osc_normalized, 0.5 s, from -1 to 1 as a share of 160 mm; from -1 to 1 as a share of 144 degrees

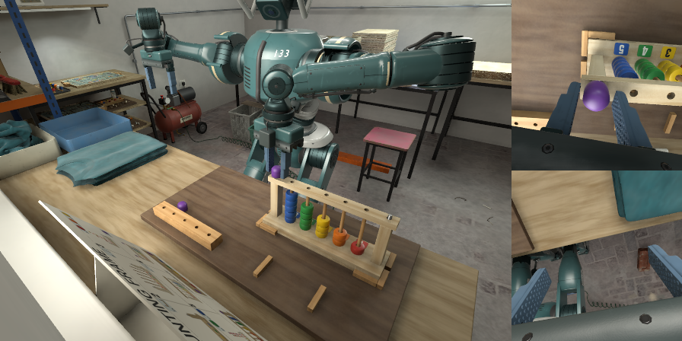R 286 -321 281, 0 0 -100, 0 -100 0, 110. L 371 217 180, 0 0 -100, 15 99 0, 37. Base. Camera 848 534 530, -66 -53 -52, -61 79 -3

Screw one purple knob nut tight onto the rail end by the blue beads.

[0.000, 0.000, 0.000, 0.000, 0.000, 0.000, -1.00, -0.003, -0.001, 0.001, 0.000, 0.001, 0.423, 0.33, 0.000, 0.000, 0.000]
